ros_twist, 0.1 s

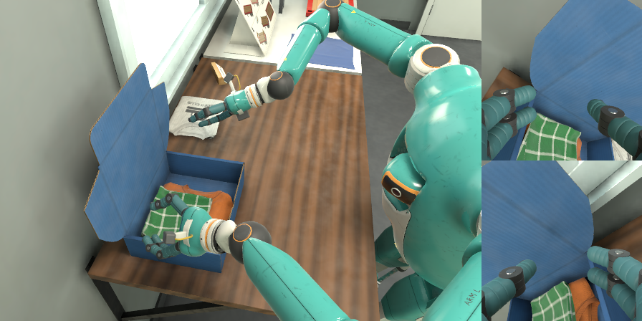R 633 -174 210, 90 17 -40, -15 -74 -65, 49, tips 0 -34 145, 12 32 146, -12 33 146. L 667 166 211, 85 -36 -39, -1 -75 66, 49, tips 0 34 145, 12 -33 147, -12 -33 147. Base. Camera 465 564 825, 5 -69 -72, -100 -8 1

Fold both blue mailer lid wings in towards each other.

right_twist: {linear: {x: 0.016, y: -0.031, z: 0.019}, angular: {x: -0.32, y: -0.27, z: 0.47}}
right_gripper: {position: 0.050}
right_thumb: {thumb_x: 0.000, thumb_y: 0.000, thumb_z: 0.000}
right_index: {index_x: 0.000, index_y: 0.000, index_z: 0.000}
right_middle: {middle_x: 0.000, middle_y: 0.000, middle_z: 0.000}
left_twist: {linear: {x: 0.011, y: 0.033, z: 0.023}, angular: {x: 0.26, y: -0.33, z: -0.47}}
left_gripper: {position: 0.049}
left_thumb: {thumb_x: 0.000, thumb_y: 0.000, thumb_z: 0.000}
left_index: {index_x: 0.000, index_y: 0.000, index_z: 0.000}
left_middle: {middle_x: 0.000, middle_y: 0.000, middle_z: 0.000}
cmd_vel: {linear: {x: 0.000, y: 0.000}, angular: {z: 0.00}}
